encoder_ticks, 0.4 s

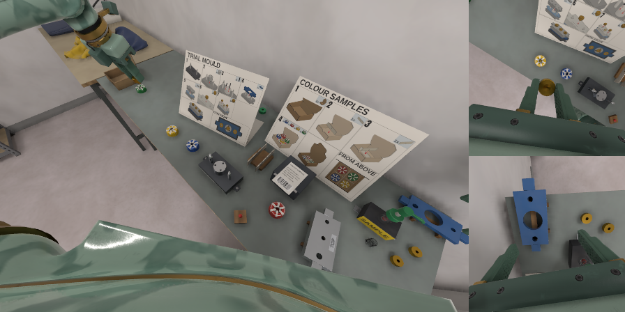R joints 95 86 -112 82 -110 82 -94, 362 -604 145, 0 0 -100, -91 42 0, 102. L joints 112 65 -102 89 121 -91 36, 540 411 330, 29 -7 -95, -25 -97 -1, 27. Torso joints 387. Base. Camera 120 14 611, 55 11 -83, 19 -98 0
3132,3030,774,2979,794,2977,980,102,3322,2784,886,3056,3425,1010,2461,27,387,0,0,2048

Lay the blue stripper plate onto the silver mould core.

3085,2984,762,2900,859,2912,1011,102,3321,2783,886,3055,3425,1010,2461,0,387,0,0,2048
